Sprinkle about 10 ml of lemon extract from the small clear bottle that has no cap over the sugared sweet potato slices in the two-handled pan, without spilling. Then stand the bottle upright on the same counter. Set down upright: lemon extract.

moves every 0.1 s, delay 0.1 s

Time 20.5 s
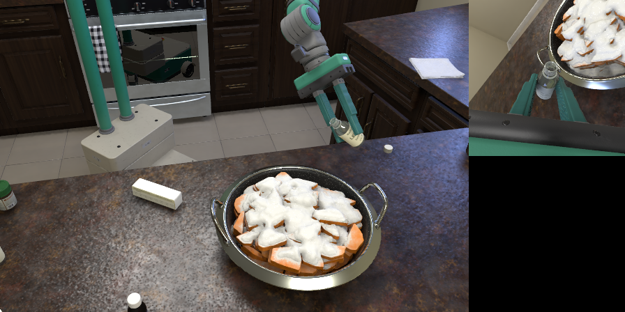C539 R567638434537564433432568527035e548569574

R512505528490478516500e512515524
R511508527490478517500e512518523
R511510526489479517500e511521523
R511515525488479516500e511526522
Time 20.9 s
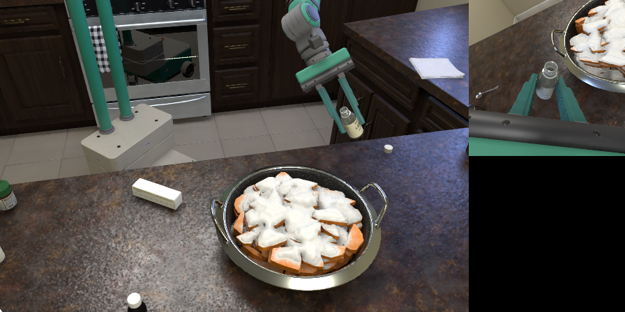C539 R572641446542565436413549492035e554576585

R510521524488479516500e510532520
R509527520488479516500e508538516
R507533517488479516500e506543512
R505541512488481515500e503549509
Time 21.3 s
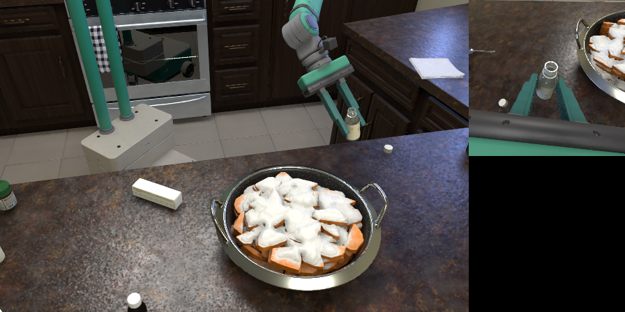C539 R576651456546564439413522457035e558589594

R504545508489483514500e501552507
R501539504493489509500e498541503
R500529502497496504500e498526501
R500519500499499501500e499514501
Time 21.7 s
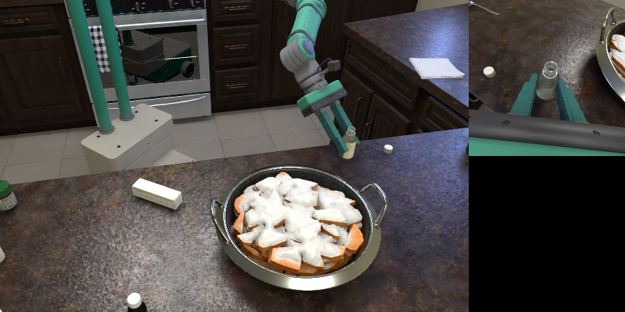C539 R577668459548564440422501438035e559610596

R500512500
R500505500
hold
hold
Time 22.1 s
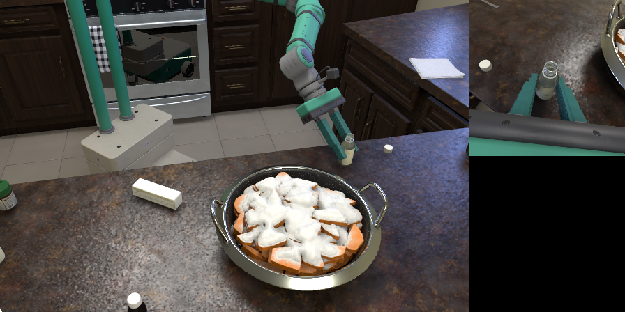C539 R577673459548564440422500437035e558614596

hold
hold
hold
R500501500500500500540
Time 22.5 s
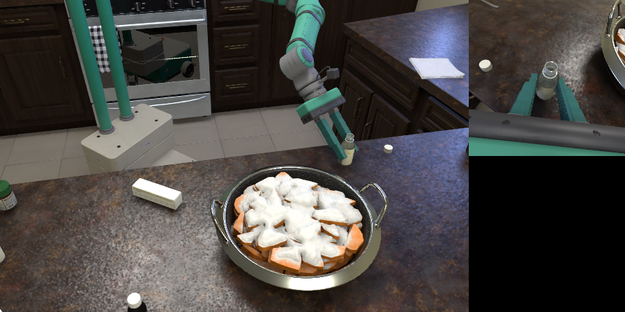C539 R577673459548564440422500437035e558614597

R500501500500500500540
R500501500500500500540
R500501500500500500540
R500501500500500500540
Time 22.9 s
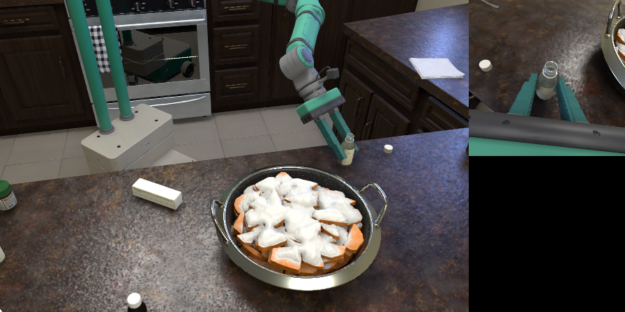C539 R577673459548564440422500437053e558614597

R500499500500500500515
hold
hold
R500500500
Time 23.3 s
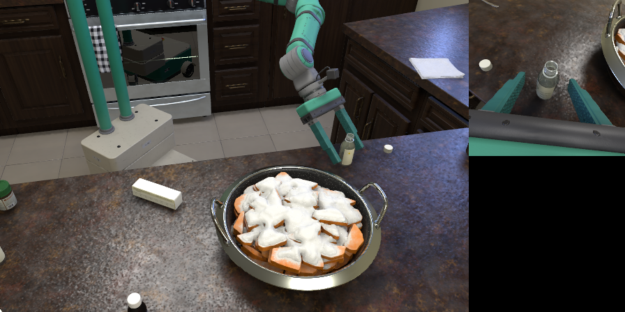C539 R577673459548564440422500437083e558614597

hold
R499498502
R495493506
R491485512
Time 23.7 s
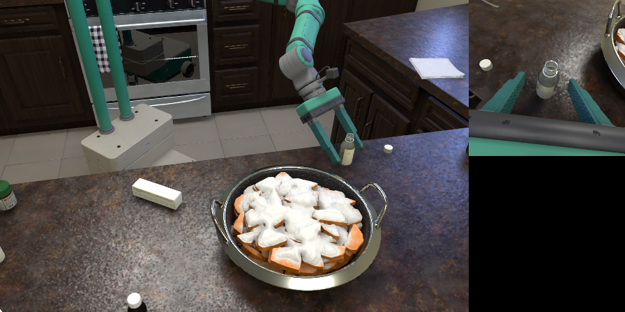C539 R577672460548564440422500437083e558614597

R486476517e504483514
R484468520e504477516
R483463521e504475517
R484462519e503475515
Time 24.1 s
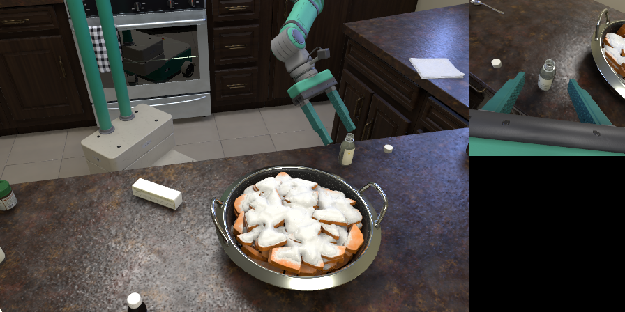C539 R571661468548564440422500437083e560608603

R486462517e502475513
R489466514e501477510
R492475510
R495485505
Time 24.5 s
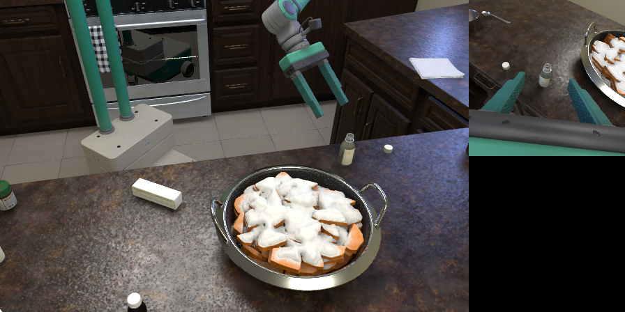C539 R565644475548564440422500437083e561596610

R498493502
hold
hold
hold
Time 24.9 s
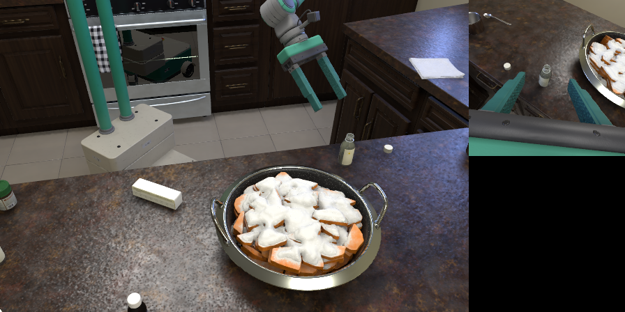C539 R564643476548564440422500437083e561595610

hold
hold
hold
hold
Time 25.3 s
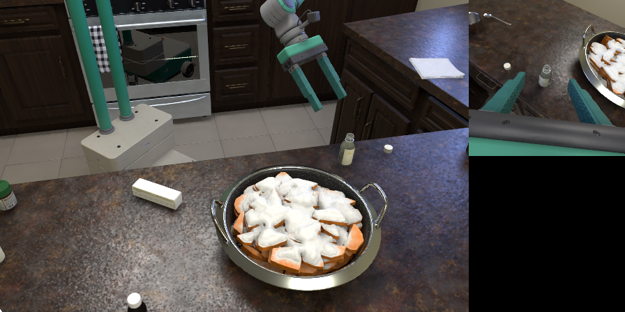C539 R564643476548564440422500437083e561595610

hold
hold
hold
hold
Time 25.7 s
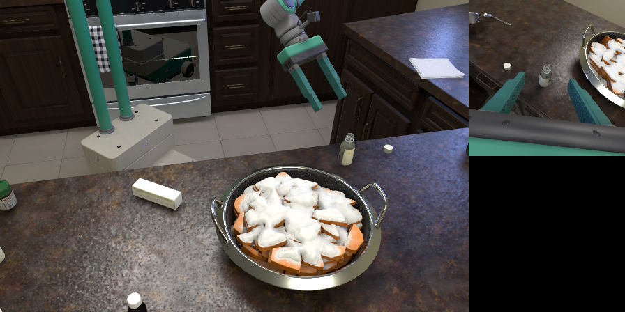C539 R564643476548564440422500437083e561595610

hold
hold
hold
hold
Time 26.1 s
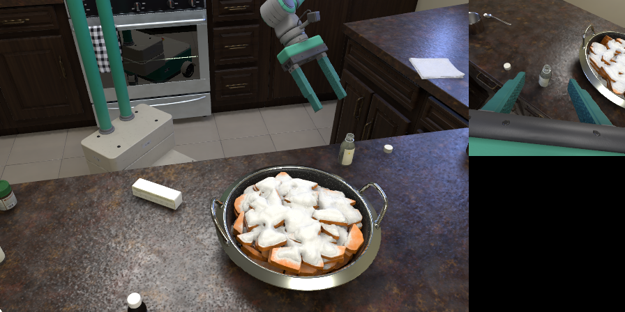C539 R564643476548564440422500437083e561595610

hold
hold
hold
hold
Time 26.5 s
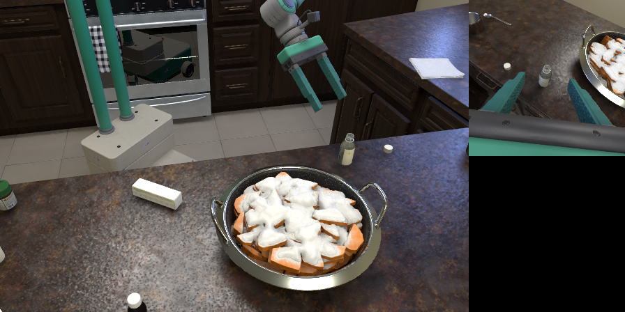C539 R564643476548564440422500437083e561595610

hold
hold
hold
hold
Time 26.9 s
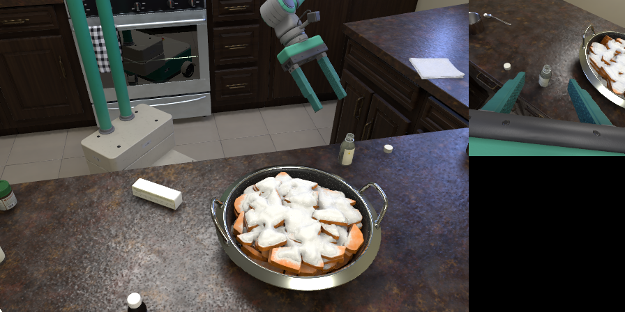C539 R564643476548564440422500437083e561595610

hold
hold
hold
hold
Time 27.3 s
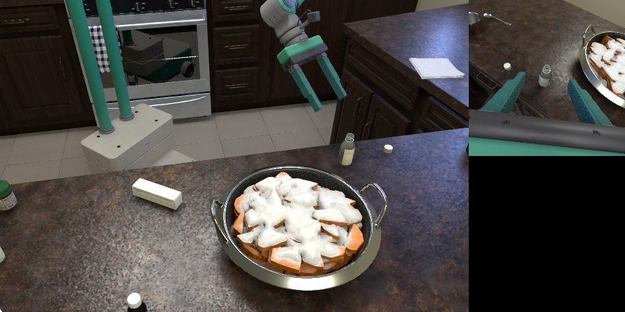C539 R564643476548564440422500437083e561595610

hold
hold
hold
hold
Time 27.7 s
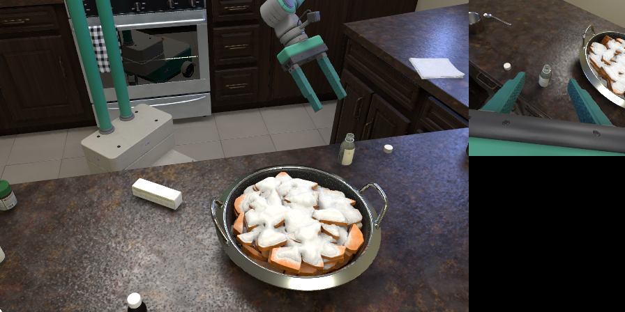C539 R564643476548564440422500437083e561595610

hold
hold
hold
hold
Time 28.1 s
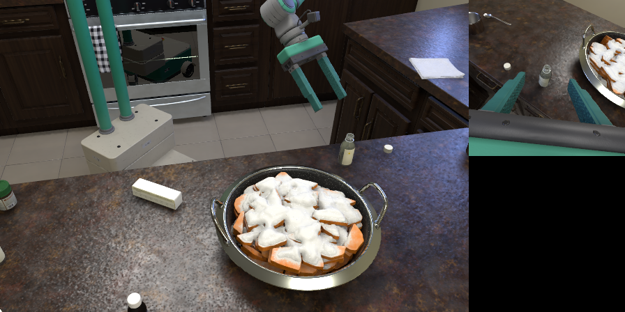C539 R564643476548564440422500437083e561595610

hold
hold
hold
hold
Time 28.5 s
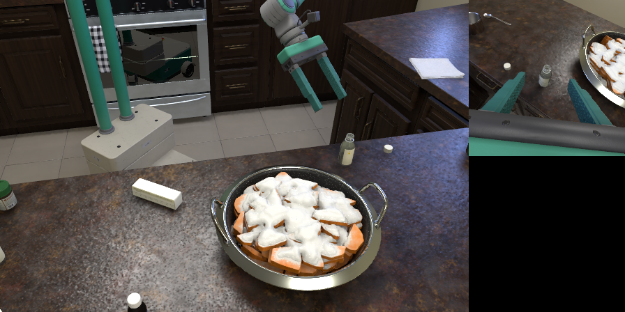C539 R564643476548564440422500437083e561595610

done
